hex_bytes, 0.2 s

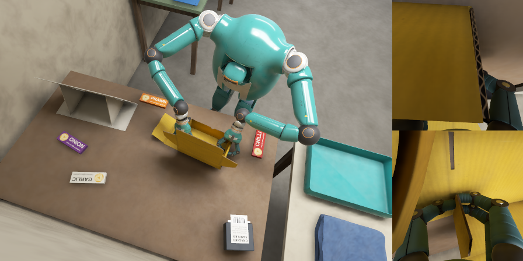R -9 1139 530, 7 93 -37, 91 -21 -36, 0, tips 0 -10 129, 12 6 130, -12 4 131. L 213 1114 461, -27 80 -54, 90 2 -43, 13, tips 0 17 128, 12 -14 129, -12 -12 129. Base. Camera 1146, 5 88 47, 100 -5 0

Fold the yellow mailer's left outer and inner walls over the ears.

800800800800800800FEE80080080080080080080080080082480282D800800800FF78007EE7F580080F7F38008117F2800800800
